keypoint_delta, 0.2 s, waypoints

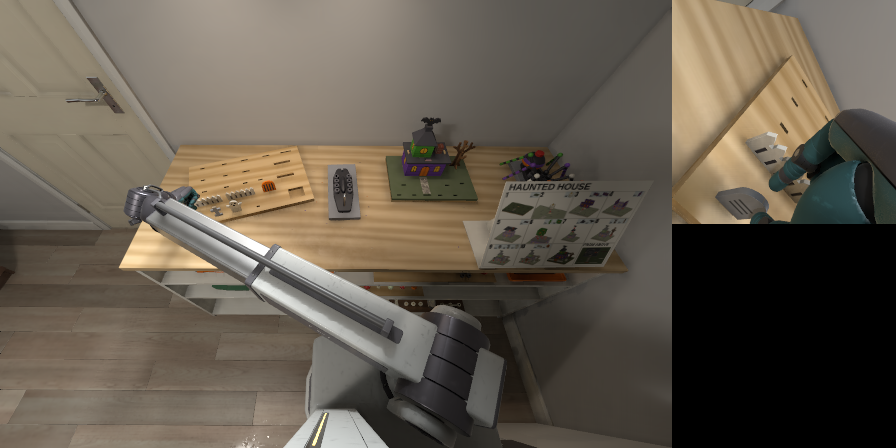R -493 723 522, 29 95 9, -30 0 95, 2, tips 21 30 122, 21 66 123, 5 29 74, -8 26 70, -18 29 63. Base. Head 0 57. Camera 799, 0 84 54, 100 0 0

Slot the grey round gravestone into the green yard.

R500516501498499503501499495t500500500i500500500m500500500r500500498l501500502 B500500500
